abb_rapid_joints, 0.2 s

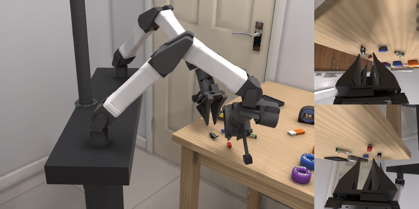R joints -6 45 77 66 41 -103, 492 -244 50, -2 76 -65, -100 -5 -3, 27. L joints 43 43 85 12 71 -16, 433 -109 39, 22 -66 -72, 92 38 -6, 28. Camera 261 -1285 649, -2 91 -42, 100 2 0
T_ROB_R: MoveAbsJ [-5.9,44.9,77.2,66.2,41.2,-103.3], vmax, fine, tool0;
T_ROB_R: g_MoveTo 27.1;
T_ROB_L: MoveAbsJ [43.0,43.0,85.2,11.6,70.9,-16.0], vmax, fine, tool0;
T_ROB_L: g_MoveTo 28.5;

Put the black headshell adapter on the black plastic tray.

T_ROB_R: MoveAbsJ [-5.9,44.9,77.4,66.0,41.3,-103.1], vmax, fine, tool0;
T_ROB_L: MoveAbsJ [43.0,43.0,85.5,11.0,70.9,-16.0], vmax, fine, tool0;
T_ROB_L: g_MoveTo 28.7;
